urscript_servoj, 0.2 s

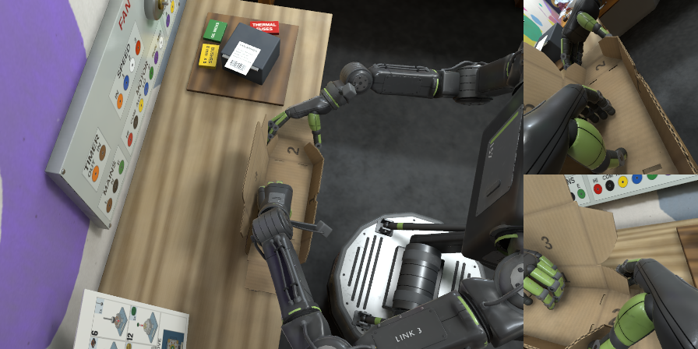R joints 8 24 -17 100 64 -45 19, 475 -76 834, -2 80 -61, 99 8 8, 96, tips 14 -9 122, 20 108 122, 4 108 123, -12 108 121, -28 105 102. L joints 72 41 -99 95 95 -37 -34, 453 87 817, 0 -1 -100, -21 98 -1, 52, tips 13 -14 124, 21 -80 125, 4 -81 125, -12 -83 122, -28 -84 109. Torso joints 432. Base. Camera 378 484 1973, 12 -38 -92, -95 -31 1
servoj([0.1365, 0.4105, -0.3043, 1.7399, 1.1088, -0.7938, 0.3233]) # right
rq_move(0) # right
set_thumb([0.014, -0.009, 0.122]) # right
set_index([0.020, 0.108, 0.122]) # right
set_middle([0.004, 0.108, 0.123]) # right
set_ring([-0.012, 0.108, 0.121]) # right
set_little([-0.028, 0.105, 0.102]) # right
servoj([1.2623, 0.7232, -1.7226, 1.6523, 1.6606, -0.6525, -0.5854]) # left
rq_move(117) # left
set_thumb([0.013, -0.014, 0.124]) # left
set_index([0.021, -0.080, 0.125]) # left
set_middle([0.004, -0.081, 0.125]) # left
set_ring([-0.012, -0.083, 0.122]) # left
set_little([-0.028, -0.084, 0.109]) # left
set_torso([0.432])
set_base([0.000, 0.000, 0.0000])

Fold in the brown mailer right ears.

servoj([0.1400, 0.4019, -0.3102, 1.7410, 1.0939, -0.7946, 0.3330]) # right
set_thumb([0.015, -0.005, 0.123]) # right
set_index([0.021, 0.105, 0.123]) # right
set_middle([0.004, 0.107, 0.123]) # right
set_ring([-0.012, 0.106, 0.122]) # right
set_little([-0.029, 0.104, 0.103]) # right
servoj([1.2449, 0.7220, -1.7279, 1.6421, 1.6616, -0.6431, -0.5987]) # left
rq_move(112) # left
set_thumb([0.015, -0.013, 0.125]) # left
set_index([0.021, -0.081, 0.125]) # left
set_middle([0.004, -0.082, 0.125]) # left
set_little([-0.028, -0.085, 0.110]) # left
set_base([0.000, 0.000, 0.0002])
